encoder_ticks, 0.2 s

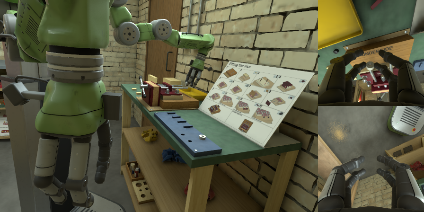R joints 26 -12 74 47 125 141 -11, 468 -384 961, 0 0 -100, -35 94 1, 27, tips 18 -22 147, 18 22 147, -18 22 147, -18 -22 147. L joints 50 21 69 1 47 -135 117, 370 566 961, -22 -17 -96, 47 -88 5, 34, tips 18 25 147, 18 -25 147, -18 -19 149, -18 15 147. Torso joints 770. Base. Camera 646 -554 1153, -37 88 -29, 91 40 8
2344,1912,2894,2584,3472,3658,1920,27,18,-22,147,18,22,147,-18,22,147,-18,-22,147,2618,2290,2831,2054,2578,515,3381,34,18,25,147,18,-25,147,-18,-19,149,-18,15,147,770,0,0,2048

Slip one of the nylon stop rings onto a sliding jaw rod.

2344,1912,2894,2583,3471,3658,1920,27,18,-22,147,18,22,147,-18,22,147,-18,-22,147,2639,2339,2759,2058,2584,517,3508,34,18,25,147,18,-25,147,-19,-15,148,-18,13,146,770,0,0,2048
